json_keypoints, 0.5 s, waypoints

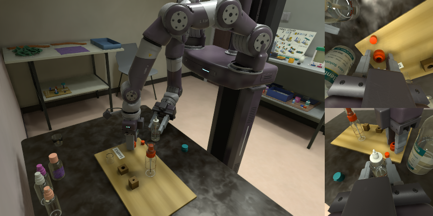R 388 97 55, 68 59 -43, 66 -75 1, 36. L 497 114 27, 1 0 -100, 50 87 0, 41. Base. Camera 673 730 537, -39 -79 -48, -91 42 4
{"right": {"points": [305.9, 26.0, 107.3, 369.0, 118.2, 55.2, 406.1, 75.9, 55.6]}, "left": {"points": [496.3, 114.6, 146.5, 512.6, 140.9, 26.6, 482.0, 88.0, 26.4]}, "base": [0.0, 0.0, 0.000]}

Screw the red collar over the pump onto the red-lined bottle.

{"right": {"points": [306.3, 26.7, 106.4, 372.1, 115.9, 54.4, 404.0, 79.4, 54.8]}, "left": {"points": [496.0, 114.4, 146.6, 502.5, 123.4, 26.7, 491.8, 105.1, 26.6]}, "base": [-0.1, 0.2, 0.000]}
